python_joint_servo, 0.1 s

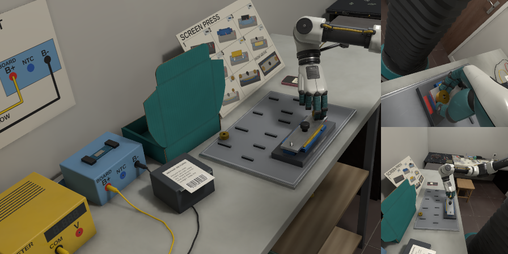R joints 12 43 83 79 -107 -102, 349 -410 68, 0 0 -100, -26 97 0, 23, tips 15 30 124, 23 67 125, 6 67 125, -10 40 65, -21 39 58. Torso joints 444. Base. Camera 281 760 771, 31 -79 -53, -95 -29 -12
arm.servo_j([0.206, 0.758, 1.455, 1.375, -1.869, -1.780])
arm.gripper.move(0.023)
arm.move_thumb(0.015, 0.030, 0.124)
arm.move_index(0.023, 0.067, 0.125)
arm.move_middle(0.006, 0.067, 0.125)
arm.move_ring(-0.010, 0.040, 0.065)
arm.move_little(-0.021, 0.039, 0.058)
torso.move(0.444)
base.move(0.000, 0.000, 0.000)

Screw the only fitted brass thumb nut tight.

arm.servo_j([0.134, 0.819, 1.502, 1.456, -1.725, -1.640])
arm.gripper.move(0.007)
arm.move_thumb(0.017, 0.040, 0.121)
arm.move_index(0.023, 0.061, 0.124)
arm.move_middle(0.006, 0.058, 0.122)
arm.move_ring(-0.010, 0.040, 0.062)
arm.move_little(-0.021, 0.040, 0.056)
